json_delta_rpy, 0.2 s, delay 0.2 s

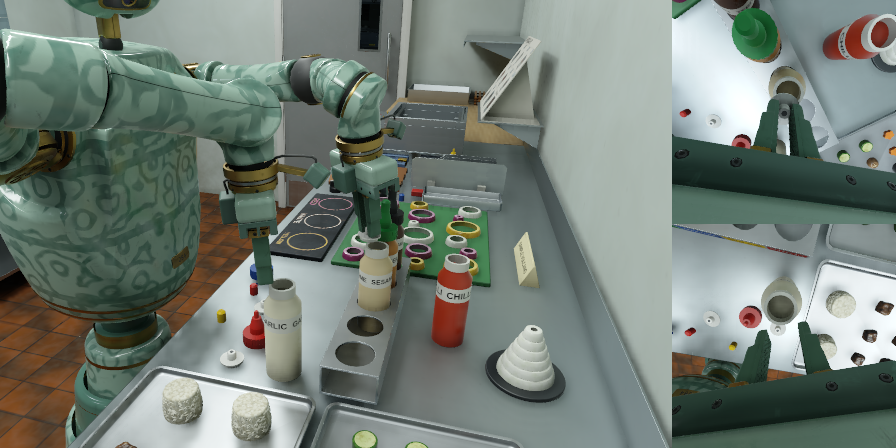R 409 -197 1059, 7 3 -100, 41 -91 0, 32. L 526 -49 1076, 12 14 -98, 74 -67 -1, 13. Base. Camera 648 -761 1387, -22 89 -39, 97 25 2

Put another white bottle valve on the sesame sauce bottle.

{"left": {"grip": 0.08}}
